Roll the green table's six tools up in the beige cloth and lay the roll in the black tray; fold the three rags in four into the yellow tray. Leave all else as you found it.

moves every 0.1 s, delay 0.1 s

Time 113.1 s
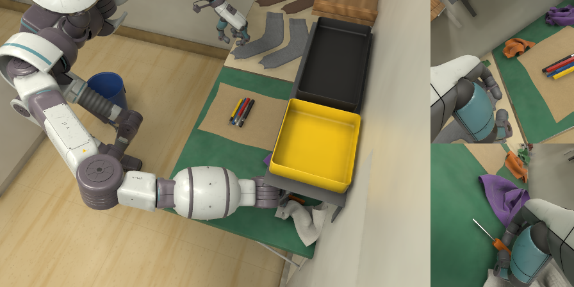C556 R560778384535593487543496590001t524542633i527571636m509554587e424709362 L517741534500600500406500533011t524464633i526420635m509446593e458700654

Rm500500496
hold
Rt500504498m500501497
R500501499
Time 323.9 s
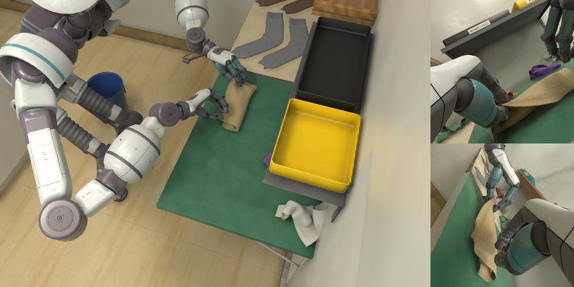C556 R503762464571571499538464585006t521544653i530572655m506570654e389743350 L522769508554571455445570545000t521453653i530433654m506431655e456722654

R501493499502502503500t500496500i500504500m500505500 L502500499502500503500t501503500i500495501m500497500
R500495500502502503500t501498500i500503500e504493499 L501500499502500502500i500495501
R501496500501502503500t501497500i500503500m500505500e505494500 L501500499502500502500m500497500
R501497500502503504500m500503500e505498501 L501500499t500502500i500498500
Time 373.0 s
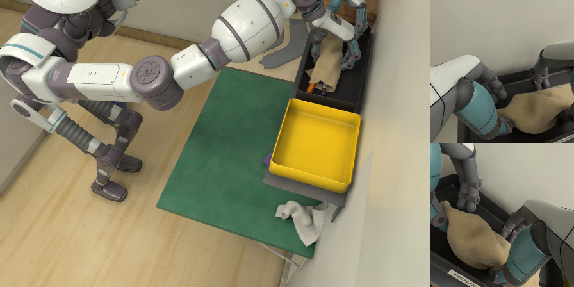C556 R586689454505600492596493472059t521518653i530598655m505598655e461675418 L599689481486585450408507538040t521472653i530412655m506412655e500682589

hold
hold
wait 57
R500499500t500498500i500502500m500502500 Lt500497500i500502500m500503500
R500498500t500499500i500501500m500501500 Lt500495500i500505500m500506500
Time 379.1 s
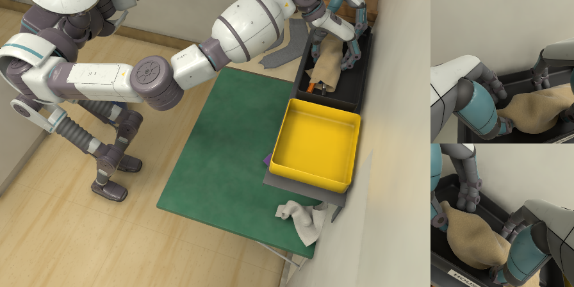C556 R586689454505600492596493472059t521518653i530598655m505598655e461675418 L599689481486585450408507538040t521472653i530412655m506412655e500682589

R499497500t500497500i500503500m500503500 Lt500495500
R499497500t500499500i500501500m500501500 Lt500495500i500505500m500506500
R499496500t500497500i500503500m500503500 L499500500t500496500i500505500m500506500
R500496500t500499500i500501500m500501500 Lt500496500i500505500m500506500
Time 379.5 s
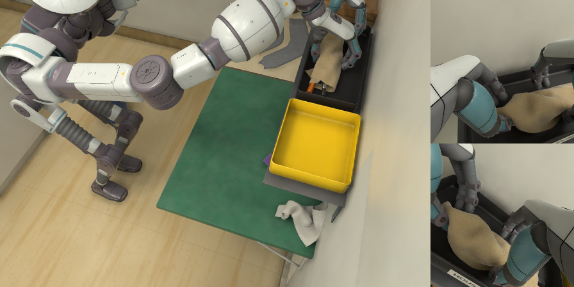C556 R586688454505600492596493472064t521516653i530600655m505600655e460675418 L599689481486585450408507538028t521467653i530418655m506419655e500682589

R500494500t500496500i500503500m500503500 Lt500496500i500505500m500506500
R499492499t500499500i500501500m501501500 Lt500496500i500505500m500506500
R499490499t500496500i500503500m501503500 Lt500496500i500505500m500506500
R499488498t500499500i500501500m500501500 Lt500496500i500505500m500506500
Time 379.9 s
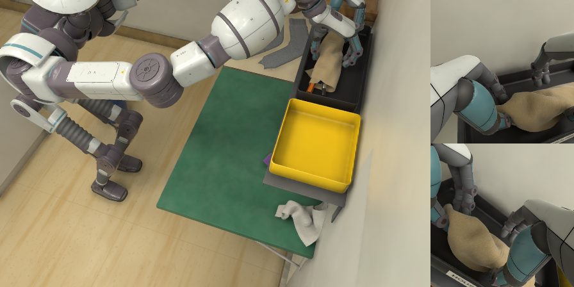C556 R586685454505600492596493472068t521514653i530602655m506603655e460673419 L599690481486585450408507538017t522462653i530424655m506426655e500682589

R499486499t501497500i500503500m500503500 Lt500495500i500505500m500506500
R498485498t501499500i500501500m500501500 Lt500495500i500505500m500506500
R498486498t500497500i500503500m500503500 Lt500495500i500505500m500506500
R498487497t500499500i500501500m500501500 Lt500495500i500506500m500506500
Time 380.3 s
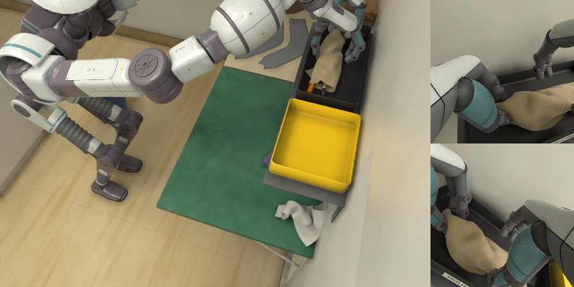C556 R585679453505600492596493472073t522512653i530605655m506605655e460670421 L599689481486585450408507538005t522457653i530430655m506434655e500682589

R499488498t500496500i500503500m500503500 Lt500495500i500506500m500505499
R498489497t500497500 Lt500494500i500506500
R497491495501500500500 Lt500495500i500507499
R496492491503500500500 Lt500488497i499509497m501506498
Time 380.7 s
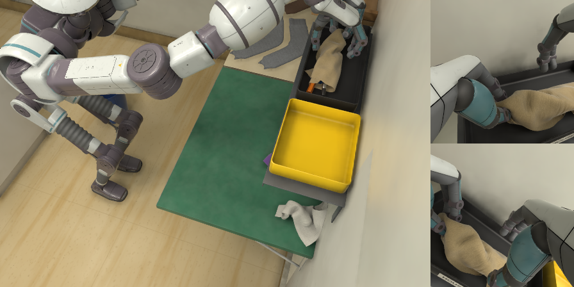C556 R584674452505600492596493472079t521508653i530607655m506608655e459668421 L599689481486585450408507538000t522455655i530433656m505437655e500682589

R494493487505501500500 L499500500t502478492i499515494m501508496
R493494483506501501500e493497485 Lt503470488i499519492m501511494
R492494481507501501500
R491494480507501501500 Lm501510495
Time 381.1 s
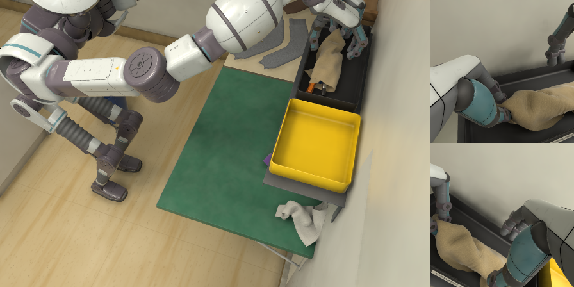C556 R582672447504600499595496471079t521508653i530608655m506608655e457667415 L598690481486585450408507538000t520454654i533441654m505439655e500682589

R491496481507501501500 Lt505472490i494511495
R493497483506501501500 Li493510495
R495497487505501500500
R497498492503501500500 Li497515493
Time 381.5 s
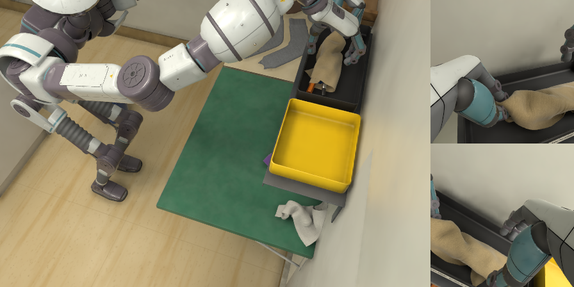C556 R578670440503600508595499469079t521508653i530608655m506608655e455669409 L598689481486585450408507538000t519451653i531438655m505438655e500682589

R498499496502500500500
hold
hold
hold
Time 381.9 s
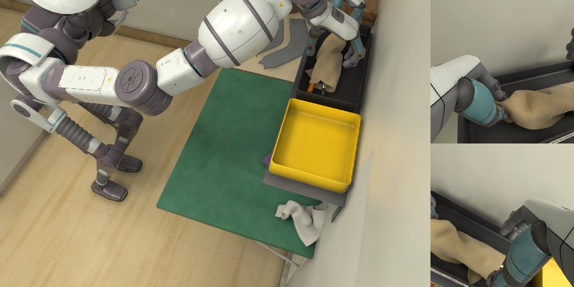C556 R578669438504599511595500469079t521508653i530608655m506608655e454669408 L598689481486585450408507538000t519451653i530437655m505438655e500682590

hold
L501500501
L501500502
L502500503
L502500503
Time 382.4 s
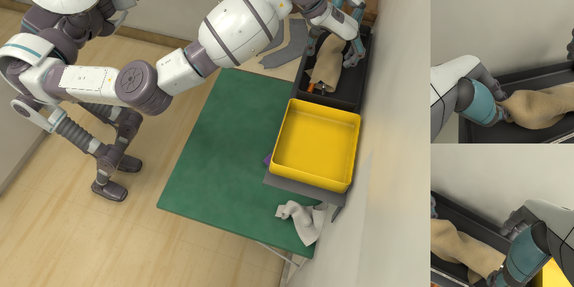C556 R578669438504599511595500469079t521508653i530608655m506608655e454669408 L599689482486585450408507538000t519451653i530437655m505438655e500682590

L502500504
L503500505
L503500506
L503500505
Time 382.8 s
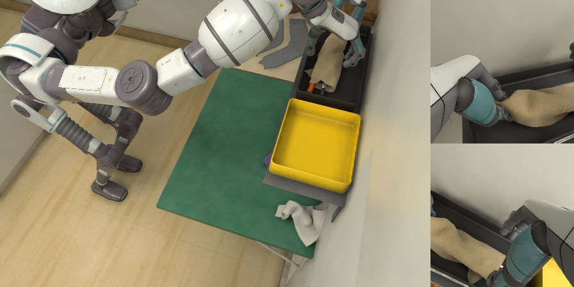C556 R578669438504599511595500469079t521508653i530608655m506608655e454669408 L600689483486585450408507538000t519451653i530437655m505438655e500683590

L503500505
L503500505
L502501504
L502501504
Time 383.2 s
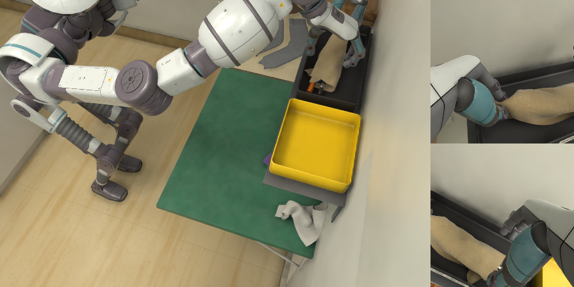C556 R578669438504599511595500469079t521508653i530608655m506608655e454669408 L601689485486585450408507538000t519451653i530437655m505438655e500683590

hold
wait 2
Ri499501500m500500499
Rt500495501i498506501m500489497
Rt500488500i495514500m500466481
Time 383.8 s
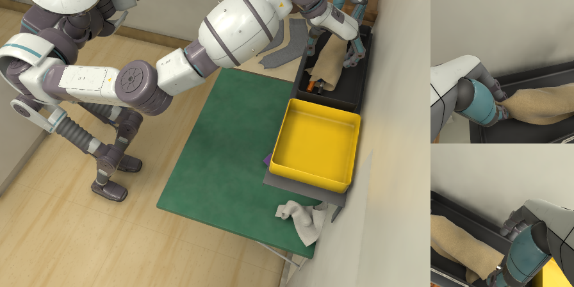C556 R578669438504599511595500469080t521508653i530608655m506608654e454669408 L601690486486585450408507538000t519451653i530437655m505438655e500683590

Rt500482499i493518498m502450454
Rt500483498m503460446
Ri496509498m502480458
hold
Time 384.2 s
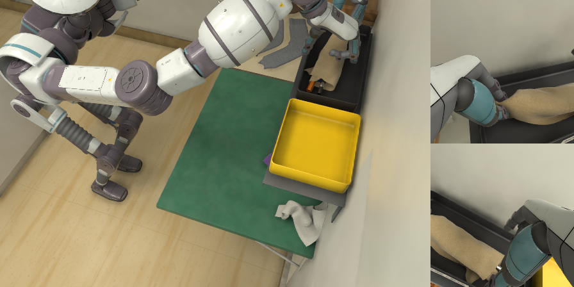C556 R578669438504599511595500469083t521488652i523627653m508556605e454669408 L601690486486585450408507538000t519451653i530437655m505438655e500683590

hold
Rm500500498
hold
Rt500505502i500495502
Rt500503501i500497501
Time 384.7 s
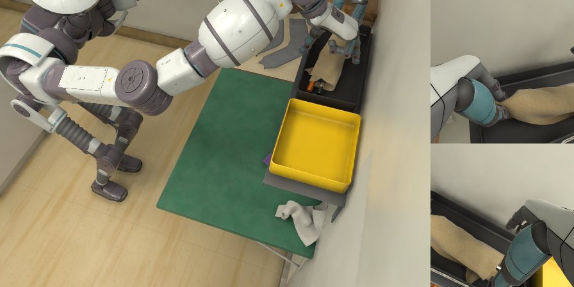C556 R578669438504599511595500469085t521487652i522629653m508554593e454669408 L601690486486585450408507538000t519451653i530437655m505438655e500683590

R500500499t500505501i500495501
R499500498
R499500496t500501500i500497501
R498500495501501500500t500503500i499497500
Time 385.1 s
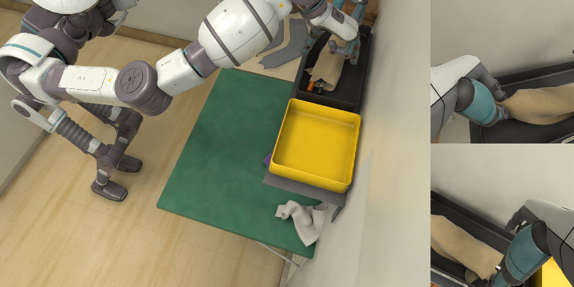C556 R577669437504599511595500469077t521492653i522624654m508554593e454669407 L601690486486585450408507538000t519451653i530437655m505438655e500683590

R498501495t500503501i500495501
R497501494501500501500t500501500i500499500
R497501493501500501500t500503500i500498500
R497500492502501500500t500504500i500496500
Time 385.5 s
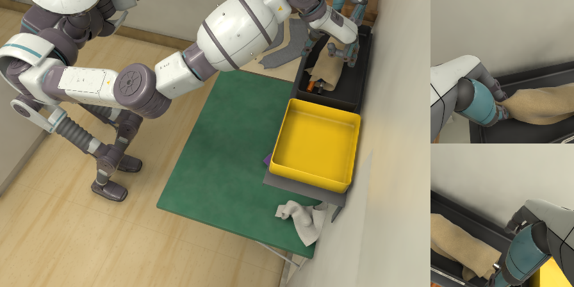C556 R576670435503599512595501468073t521494653i521621655m508554593e453670405 L601690486486585450408507538000t519451653i530437655m505438655e500683590

R496501492t500505500
R496501492502500500500t500504500i500496500
R496501492t500504500i500496500
R497501491501500501500t500504500i500496500
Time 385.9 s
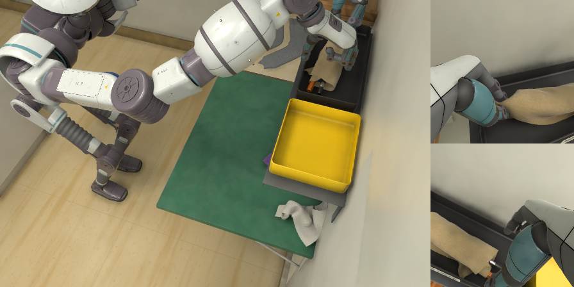C556 R575670432503599514595502468064t521500654i522615655m508554593e452671402 L601690486486585450408507538000t519451653i530437655m505438655e500683590

R497501491501501501500t500504500i500496500
R496501492t500503500i500496500
R496501493501500500500t500504500i500496500
R497501493502500500500t500506500i500496500e495500492
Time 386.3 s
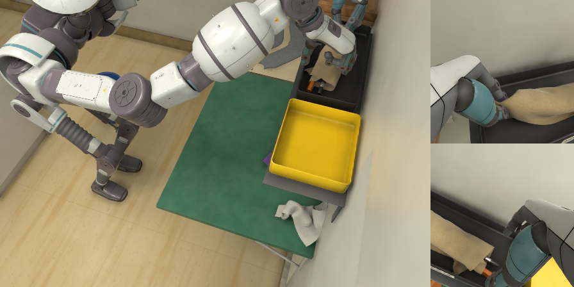C556 R573671429503599516594503467057t522504654i522610655m508554593e451672399 L601690486486585450408507538000t519451653i530437655m505438655e500683590

R497501493t500509500i500496500
R497501494t500509500i500496500
R498502495t500503500i500495500 L500500501
R498502496t500502500i500496500
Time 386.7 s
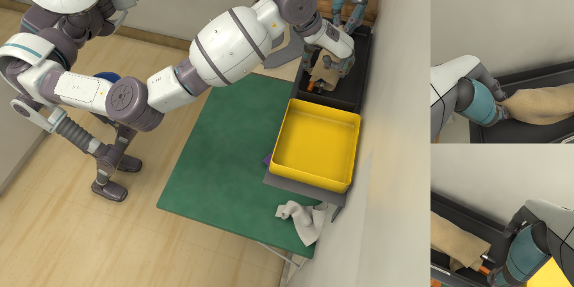C556 R572671426503598517594503467046t522513654i522605655m508554593e449672396 L601690486486585450408507538000t519451653i530437655m505438655e500683590

R498502497t500503500i500496500
R498502497500500501500i500495500
R498502496t500504500
R499503496t500503500i500495500
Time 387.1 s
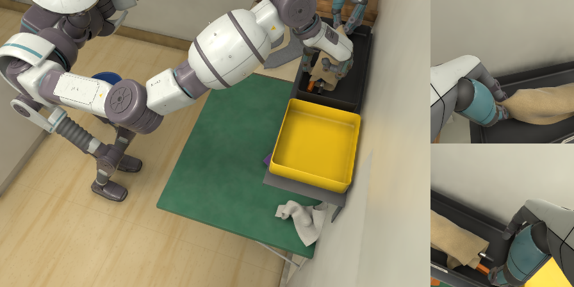C556 R571672425502599517594504467040t522516654i522599655m508554593e449673395 L601689486486585450408507538000t519451653i530437655m505438655e500683590

R499504497t500504500i500495500
R499504497i500495500
R498504497501500500500t500504500i500495500
R498504497t500504500i500495500
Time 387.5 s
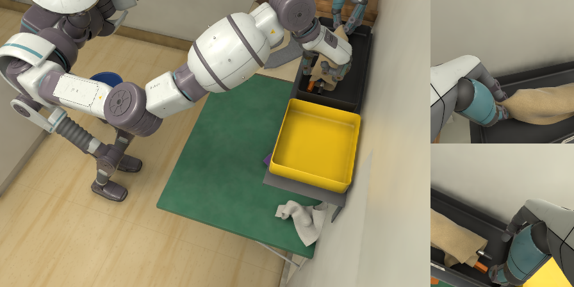C556 R571673423502598518594504467034t522520654i522594655m508554593e448674393 L601690486486585450408507538000t519451653i530437655m505438655e500683590

R498504497t500505500i500494500
R499503498500500501500t500504500i501494500
R499504498t500505500i501495500
R499504498t500505500i501495500
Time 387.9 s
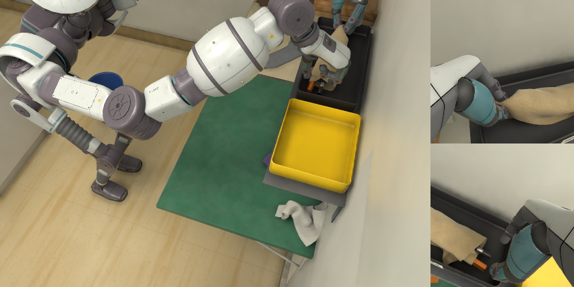C556 R570675422501598518594505467026t521525654i523587655m508554593e448676392 L601689486486585450408507538000t519451653i530437655m505438655e500683590

R498504497t500505500i500496500
R498503497t500505500i500495500
R499504498t500505500i500496500
R500504499t500505500i500495500
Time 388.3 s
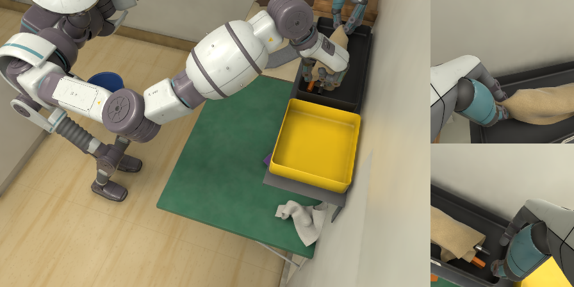C556 R569677421501598518594505467017t522530654i523582655m508554593e447677391 L601689486486585450408507538000t519451653i530437655m505438655e500683590

R500504499t500506500
R499502499t500506500i501496500
R499502499t500506500
Rt500506498i501493498m500500499
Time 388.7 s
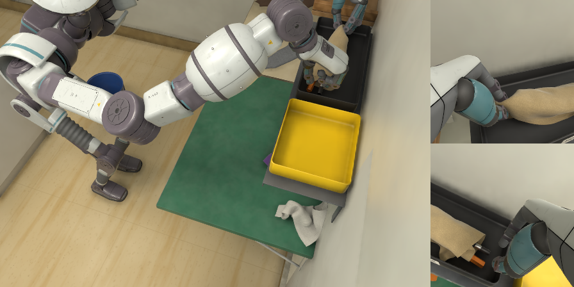C556 R569678421501598518594505467008t522537654i524578655m508554593e447678390 L601690486486585450408507538000t519451653i530437655m505438655e500683590

Rt500502500i499500500
Ri499500500m500500501
Rt499498500m500500501
Rt500507498i501493498m500500499
Rt500502500i500498500m500501500
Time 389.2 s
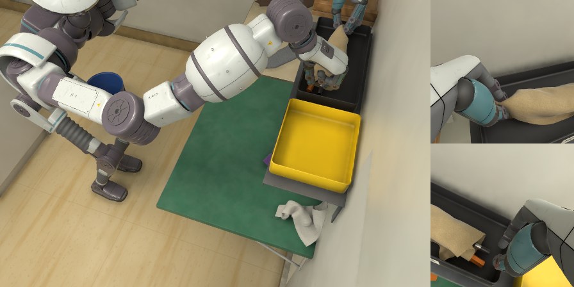C556 R569678421501598518594505467004t521540653i524575654m508554593e447678390 L601690486486585450408507538000t519451653i530437655m505438655e500683590

Rt500505499i500496499m500500499
R500501500t501510497i501492497m500500497
Rt500498500i500502500m500500501
Rt500502500i500498500m500500499
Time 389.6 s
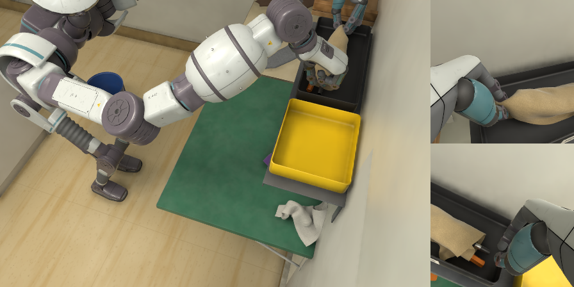C556 R569678421501598518594505467000t522548651i525568652m508554591e447678390 L601690486486585450408507538000t519451653i530437655m505438655e500683590

Rt500504499i500496499m500500497
Rt501511497i502489497
Rt499495502i499505502m500500502
hold
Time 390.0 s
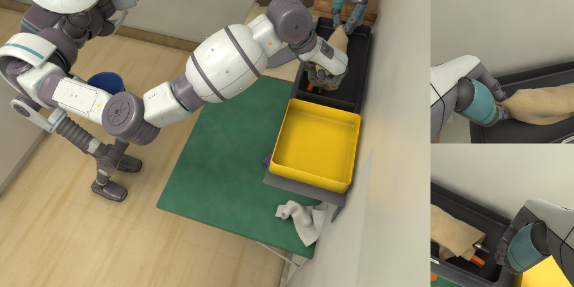C556 R569678421501598518594505467000t522549651i525567653m508554589e447678390 L601690486486585450408507538000t519451653i530437655m505438655e500683590

hold
Rt500497500i500502500
R500500501498499501500t501498500i500502500
R500500501494498502500t501500500i500499500
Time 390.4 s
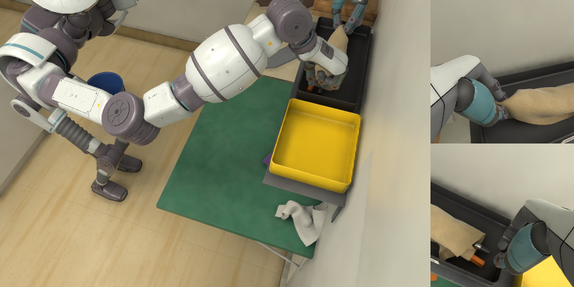C556 R569678420500599517594505467002t521542653i524574655m508555593e447678390 L601690486486585450408507538000t519451653i530437655m505438655e500683590

R501501503489496503500t500498500i499502500
R501502505485494504500t500499500i500501500
R502503505482493505500t500498500i500503500
R501503505482492505500t500499500i500501500
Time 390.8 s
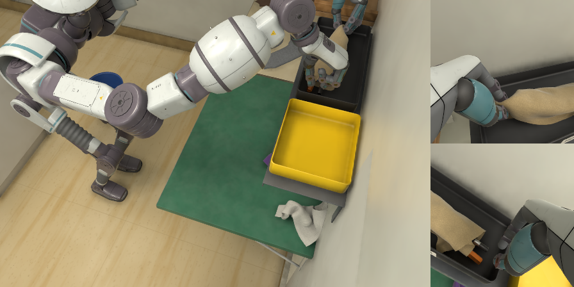C556 R569679421494600498596505473004t521540653i524575655m508555593e449674396 L601690486486585450408507538000t519451653i530437655m505438655e500683590

R501504504484493504500t500498500i500502500e505490513
R501505502488495503500e503491509
R500505501492498502500
R500506500
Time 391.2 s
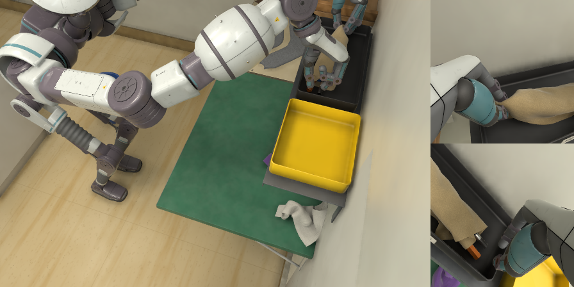C556 R569681421490597479598505480007t521539653i524577655m508555593e451670400 L601690486486585450408507538000t519451653i530437655m505438655e500683590

R500506500499500500500
R500506500
R500506500
R500506500499500499500
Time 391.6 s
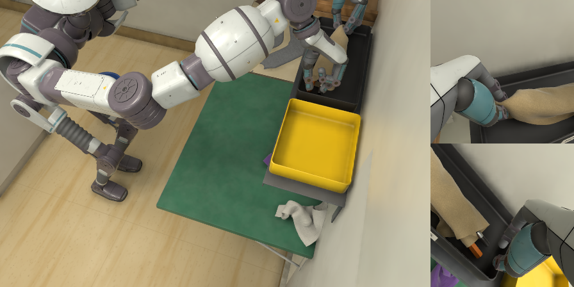C556 R569683421490597478598505480007t521539653i524577655m508555593e451672399 L601689486486585450408507538000t519451653i530437655m505438655e500683590

R500506500
R500506500
R500506500
R500506501
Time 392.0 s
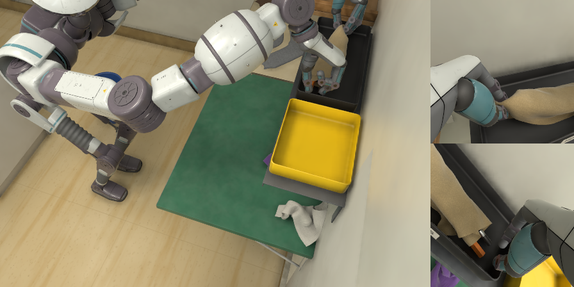C556 R569686421491597477598504480007t521539653i524577655m508555593e450674397 L601689486486585450408507538000t519451653i530437655m505438655e500683590

R500506501
R500506500
R500506500
R500506500
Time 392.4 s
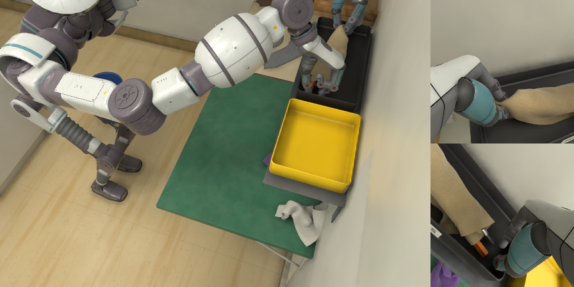C556 R569689421491597477598504480007t521539653i524577655m508555593e450675397 L601689486486585450408507538000t519451653i530437655m505438655e500683590

R500504500
R500503500
hold
hold
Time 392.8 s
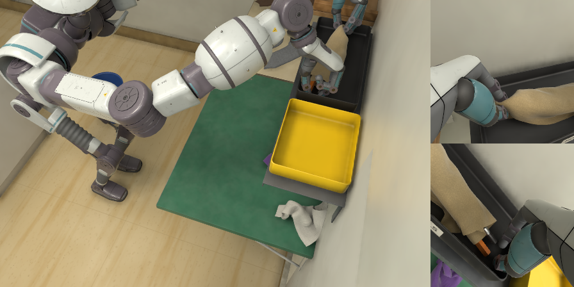C556 R569690421491597477598504480007t521539653i524577655m508555593e450676396 L601690486486585450408507538000t519451653i530437655m505438655e500683590

hold
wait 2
R501500502501501499500
R501500503503502499500
R502500504504502499500
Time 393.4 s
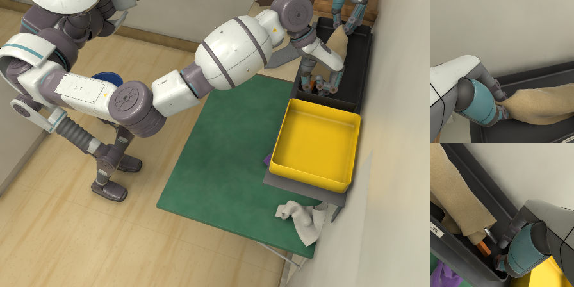C556 R570690422492597479598504478007t521539653i524577655m508555593e450676396 L601689486486585450408507538000t519451653i530437655m505438655e500683590

R502500504505502499500
R502500505505502499500
R502500504505503499500
R502500504505503498500
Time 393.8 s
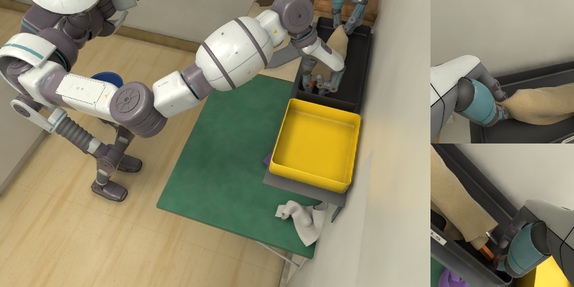C556 R570690424492599486597504475007t521539653i524577655m508555593e451677397 L601690486486585450408507538000t519451653i530437655m505438655e500683590

R502500505506502498500
R502500505507502498500
R502500504508502498500
R502500503508502498500
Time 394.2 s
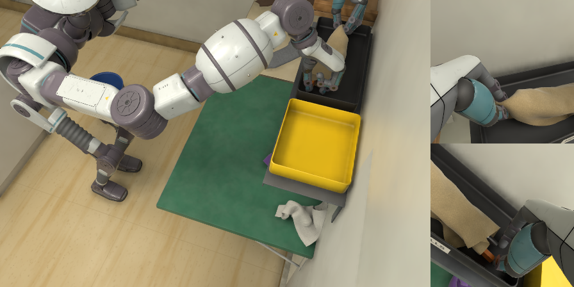C556 R571690427495600496596504473007t521539653i524577655m508555593e451679396 L601689486486585450408507538000t519451653i530437655m505438655e500683590

R502500503509501498500e497504494
R502500503509501497500
R501500503510501497500
R502500504511501497500
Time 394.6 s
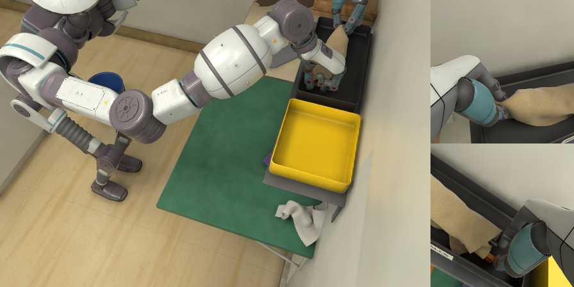C556 R572690428499600509596504471007t521539653i524577655m508555593e450682393 L601689486486585450408507538000t519451653i530437655m505438655e500683590

R502501504511502497500
R502501503510502497500
R501500502509501497500
R501500502507500498500
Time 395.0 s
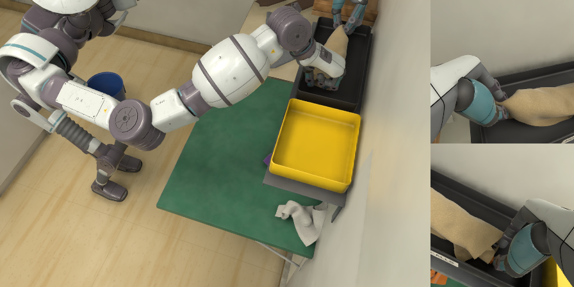C556 R573690430503597523595504470007t521539653i524577655m508555593e449686390 L601690486486585450408507538000t519451653i530437655m505438655e500683590

R501500502505500499500
hold
hold
hold
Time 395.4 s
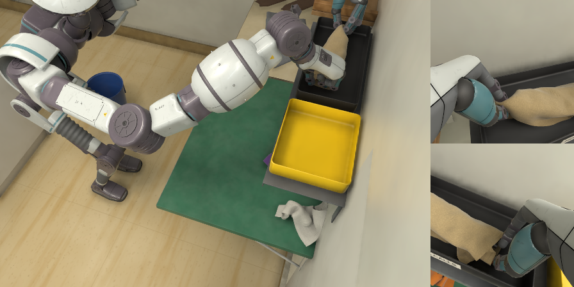C556 R574690431504596527595504470007t521539653i524577655m508555593e448688389 L601689486486585450408507538000t519451653i530437655m505438655e500683590

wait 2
R500500500501500499500
R500500501503500498500
R501501501505501498500
R501500501506501498500t500501500
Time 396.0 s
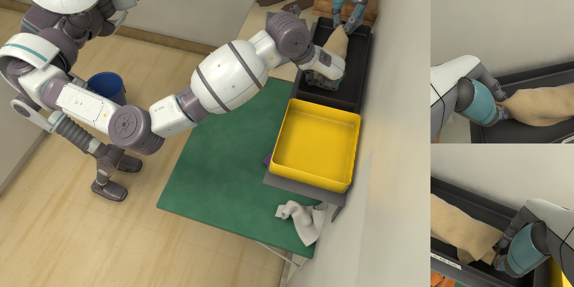C556 R574690431506595530595504470007t521539653i524577655m508555593e448690388 L601689486486585450408507538000t519451653i530437655m505438655e500683590

R501500501507500498500
R501500502508500498500
R501501502508500498500
R501501502508500497500e495509492
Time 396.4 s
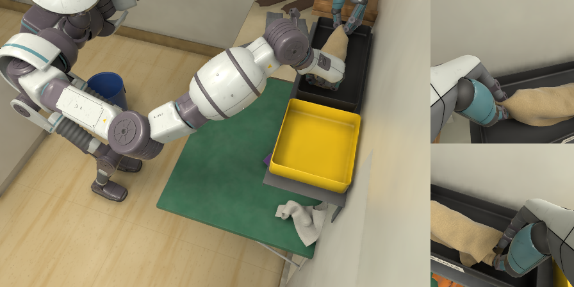C556 R574690432509591539595504470006t521539653i524577655m508555593e447693386 L601689486486585450408507538000t519451653i530437655m505438655e500683590

R501501502508500497500
R501501502508500498500i499499500
R501501502508500498500
R501501502508501498500i500499500
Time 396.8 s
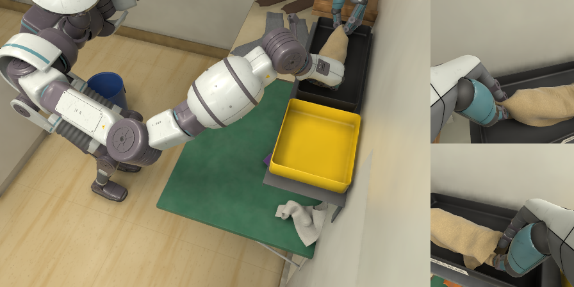C556 R575690434512586549595504470006t521539653i523577655m508555593e446697383 L601689486486585450408507538000t519451653i530437655m505438655e500683590

R501501502506501498500
R501501501505500498500
hold
hold
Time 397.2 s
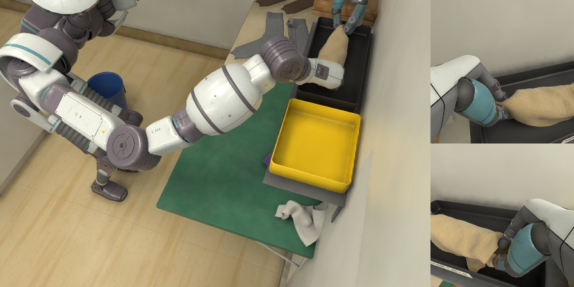C556 R575690434515581556595504470006t521539653i524576655m508555593e445701382 L601689486486585450408507538000t519451653i530437655m505438655e500683590

R500500501501500500500
hold
hold
hold
